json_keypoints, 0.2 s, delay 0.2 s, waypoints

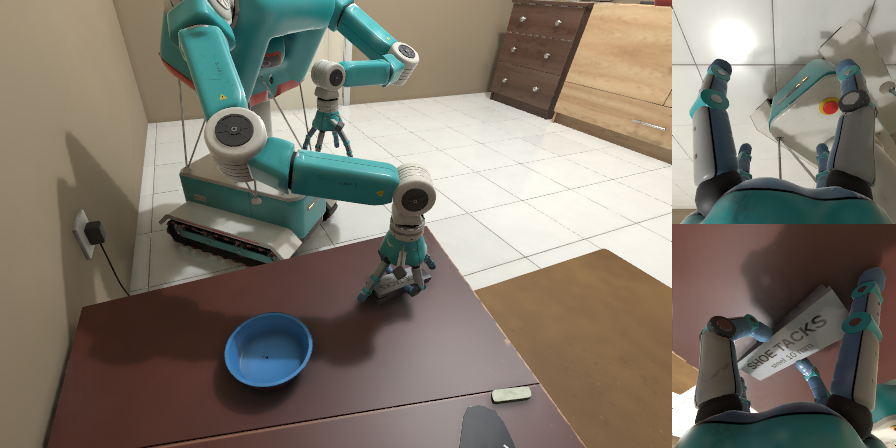R 606 -378 14, 2 2 -100, -80 60 0, 38, tips 0 -25 111, 89 0 115, 0 27 111, -87 0 116. L 289 -17 92, 0 0 -100, 0 -100 0, 126, tips 0 73 123, 73 0 123, 0 -73 123, -73 0 123. Camera 672 -888 496, -31 76 -57, 92 39 2
{"right": {"points": [603.5, -380.9, 134.2, 629.0, -395.5, 14.3, 582.6, -360.7, 14.2], "thumb": [0.0, -24.9, 111.1], "index": [88.6, 0.0, 115.0], "middle": [0.0, 26.6, 111.1], "ring": [-87.4, 0.0, 115.7]}, "left": {"points": [289.1, -17.3, 212.3, 289.1, -90.5, 92.4, 289.1, 55.6, 92.2], "thumb": [0.0, 72.7, 123.1], "index": [72.8, 0.0, 123.1], "middle": [0.0, -72.8, 123.1], "ring": [-72.8, 0.0, 123.1]}}

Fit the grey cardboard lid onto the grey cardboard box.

{"right": {"points": [602.3, -380.9, 130.0, 622.4, -391.3, 10.2, 587.6, -365.1, 10.0], "thumb": [0.0, -22.4, 110.1], "index": [89.0, 0.0, 114.9], "middle": [0.0, 22.1, 109.4], "ring": [-87.2, 0.0, 115.9]}, "left": {"points": [288.9, -18.2, 212.4, 288.9, -91.2, 92.3, 288.8, 54.9, 92.4]}}
